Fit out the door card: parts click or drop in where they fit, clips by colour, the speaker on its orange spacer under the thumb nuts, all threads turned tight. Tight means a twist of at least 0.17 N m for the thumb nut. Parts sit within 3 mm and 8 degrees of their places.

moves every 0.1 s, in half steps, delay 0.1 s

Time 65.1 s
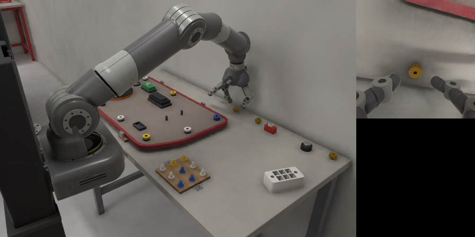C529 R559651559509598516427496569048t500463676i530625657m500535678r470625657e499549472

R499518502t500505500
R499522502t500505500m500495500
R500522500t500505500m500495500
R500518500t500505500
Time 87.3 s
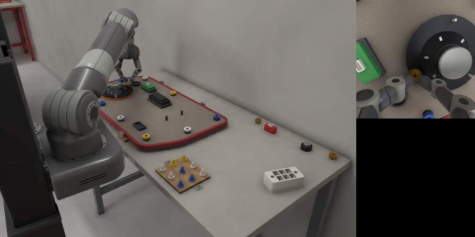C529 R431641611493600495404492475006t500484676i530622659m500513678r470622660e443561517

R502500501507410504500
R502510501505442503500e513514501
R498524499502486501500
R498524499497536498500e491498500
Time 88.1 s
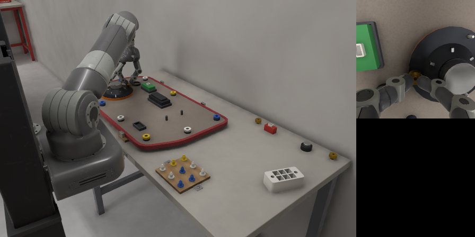C529 R431644611493600495408491462005t500484676i530622659m500512677r470622659e443562518

R502508501492600493500e483498502
R502508501491600495500m500503502r500499500e487502502
R502508501491600495500m500503502
R502508501492600493500
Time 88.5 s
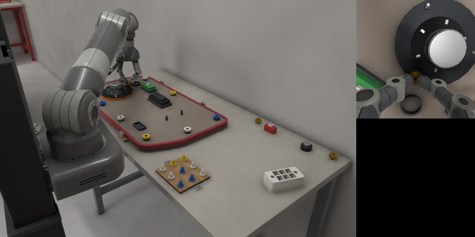C529 R431644611492600495408495538004t500484676i530622659m500512677r470625657e438560518

R502510501492600493500m500504503r500501500
R503510499492600493500r500500501
R504510498492600493500m500505503r500500501
R503510499491600495500m500506503
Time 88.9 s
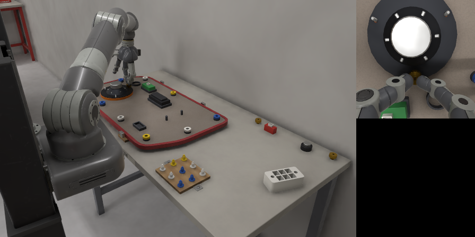C529 R431644612493600495460502592004t500484676i530622659m500511677r470626656e435559518

R503510499491600495500m500506503
R504512498491600495500
R502512497491600495500
R502512497491600495500m500507504
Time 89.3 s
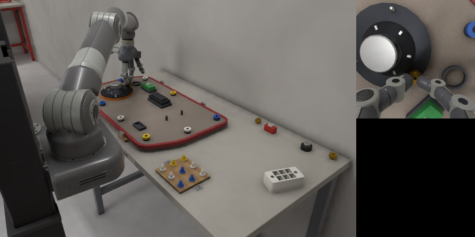C529 R431644612493600495535507594004t500484676i530622659m500512677r470623658e433559518

R501512498491600495500m500507504
R501510498491600495500m500508504
R501512498491600495500
R501512498491600495500m500509504
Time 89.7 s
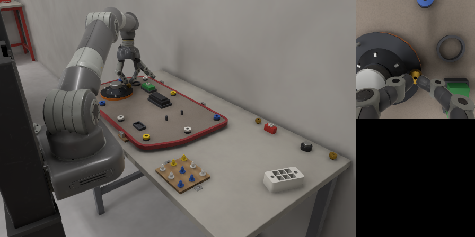C529 R431644612493600495590508543004t500484676i530622659m500511678r470623658e430559518

R500512496491600495500m500510504
R500512496491600495500
R500512496491600495500m500511504
R500512496490600497500m500512504
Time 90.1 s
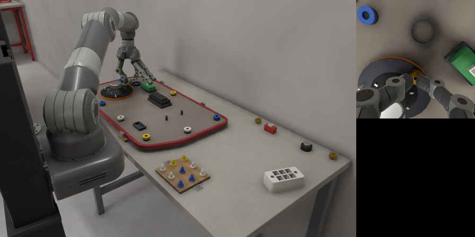C529 R431644612493600496595505468003t500484676i530622659m500511678r470623658e427559518

R500510496490600497500m500513504
R500510496491600495500
R499504497493578496500m500514505
R499496497497542498500m500515505
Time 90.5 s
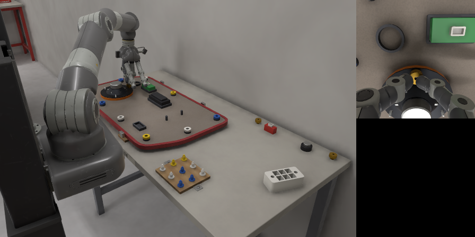C529 R432644612493600495546499411003t500484676i530622659m500510677r470623658e424560518

R499494497500492500500m500513504
R499496497504440505500m500501500
R500496500506410506500m500492497
R502498501506402506500m500490497
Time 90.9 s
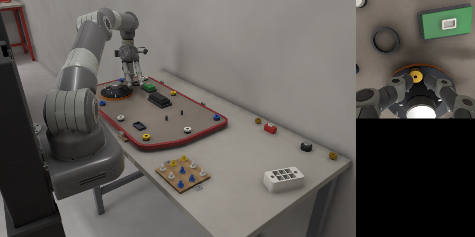C529 R431643611493600495550499413016t500484676i530622659m500524681r470623658e424559518

R500500500506402506500
R498500499508404507500
R500498500508404507500
R503498499509404505500
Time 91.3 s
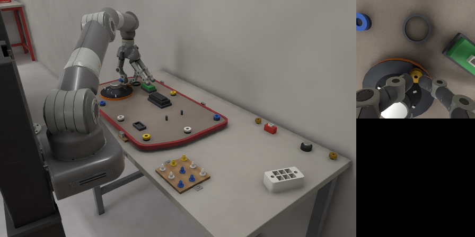C529 R431643612492600494596506472007t500484676i530622659m500514679r470623658e427559518

R500500500509404505500
R500500500506404506500
R501500498506404506500
R501500498507402504500
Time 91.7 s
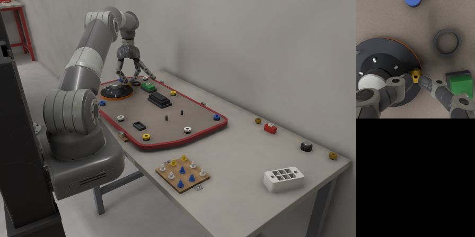C529 R431643612493600495589509546007t500484676i530622659m500514679r470623658e430559518

R500498500509402505500
R498500499506404506500
R501500498506404506500
R500500500506404506500
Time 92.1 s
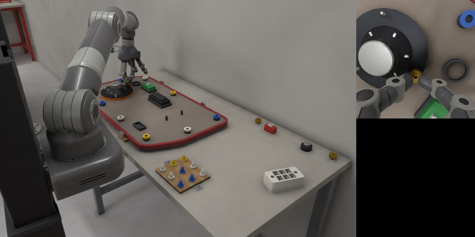C529 R431643611493600495532507594007t500484676i530622659m500514679r470623658e432559518

R500498500507404504500
R500502500507402504500
R501500498508404507500
R501500498508404507500
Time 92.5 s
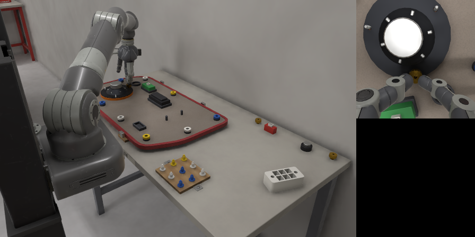C529 R431643612493600494457502590007t500484676i530622659m500514679r470623658e435559518

R500498500507402504500
R500500500507404504500
R500500500505430503500
R501500498502470501500
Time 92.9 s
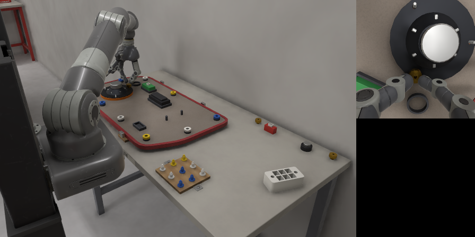C529 R431643612493600495407495536007t500484676i530622659m500514679r470623658e437559517

hold
hold
hold
Rt500492500m500508500
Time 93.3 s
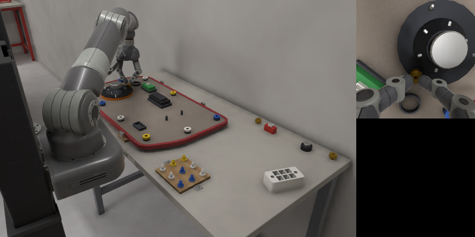C529 R431643611493600495403495524007t500484676i530622659m500514679r470623658e438559517

Rt500488500m500511500
hold
R500500500
R500510500
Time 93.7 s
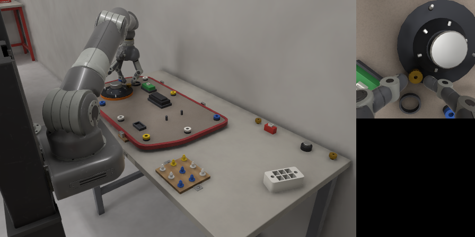C529 R431643611493600495403495524027t500474676i530622659m500524679r470623658e438559517

R500520500
R500522500
R500516500
R500508500
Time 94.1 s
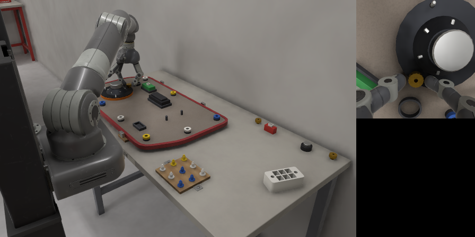C529 R431647612493600494403495524029t500472676i530622659m500525679r470623658e438561518

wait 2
Rt500505500i500503497m500495500
Rt500506500m500494500
R501500498t500506500m500494500
Rt500506499i500503497m500499499
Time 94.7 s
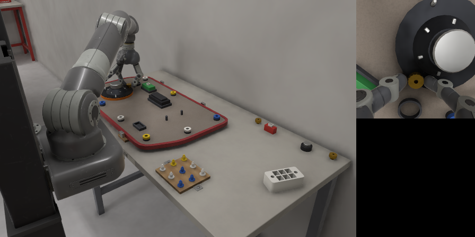C529 R431648612493600495403495524024t500475676i530622660m500522679r470623658e438561518

Rt500505498m500491497r500501499
Rt500514494i500499500m500476490r500498502
Rt500522490i500496503m500463482r500494505
Rt500524489i500494505m500460479r500491507
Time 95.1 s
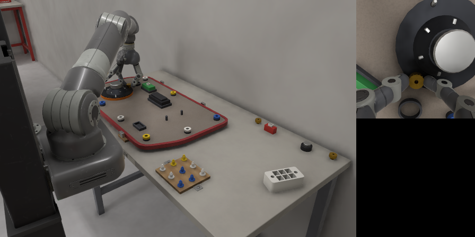C529 R431648612493600495403495524020t500478676i530620661m500521678r470623659e438561518

Rt500524489i500495504r500491507
Ri500496503r500494505
R499498497500506500500i500496502r500497502
R499498497497538498500i500497502
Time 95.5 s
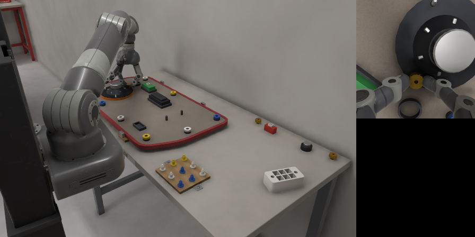C529 R431648612493600495403495524018t500479675i530612668m500520678r470610669e438561518

R499498497495572497500i500498501r500498501
R499498497493586496500i500495503r500497502
R498496496493588496500
R499498497494588494500i500495503m500462480r500496502
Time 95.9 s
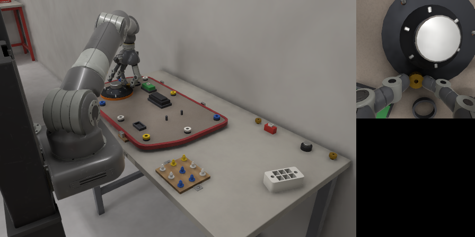C529 R432648612493600495423498564017t500479675i530608670m500519678r470607670e437561518

R498496496494590494500i500496502r500499501
R497496498493590496500
R497496498493582496500i500497501m500463481r500499501
R498498499497550498500i500497501r500502499
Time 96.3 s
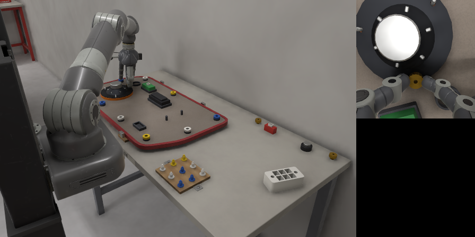C529 R432648611493600495482504598016t500479675i530602674m500519677r470606672e434560518

R498498499498518499500i500497501
Ri500496502
Ri500496502
Rt500518492i500497501m500471487r500501499
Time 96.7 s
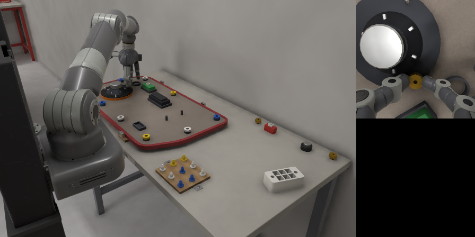C529 R431648611493600494504506600017t500479675i530597675m500519677r470606672e433560518

R500498500500500500500t500506498i500501499m500490497
R500498500500494500500t500499500i500503499m500501500r500501500
R500498500503458502500t500498500i500503499m500502500r500502499
R500498500504422505500t500497500m500503500
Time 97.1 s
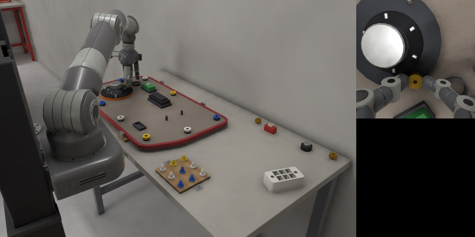C529 R431648612493600495497505600020t500477676i530598675m500520678r470604673e433560518

R501498498506406506500t500497500m500504500
R501500498507406504500
R501500498505438503500t500498499
R500500500502478501500t500499500i500509495r500506496
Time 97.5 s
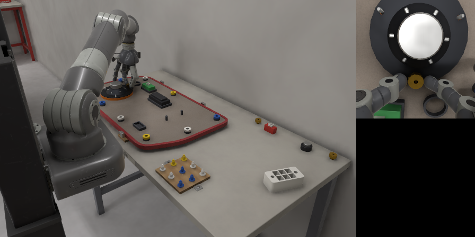C529 R431648611493600495435499576027t500474676i530598675m500524678r470606672e436560518

Ri500516490m500501500r500508494
Rt500499500i500519488r500514489
Ri500516489m500501500r500511492
R500498500500500500500t500502500i500513490m500497500r500514489
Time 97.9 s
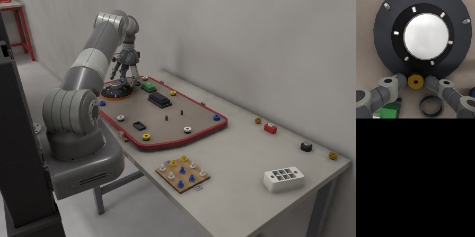C529 R431648611493600495431499573029t500473676i530615665m500525678r470612667e436560518

Rt500504500m500495500
R499500497
Rt500504500m500495500
Rt500504500m500499500
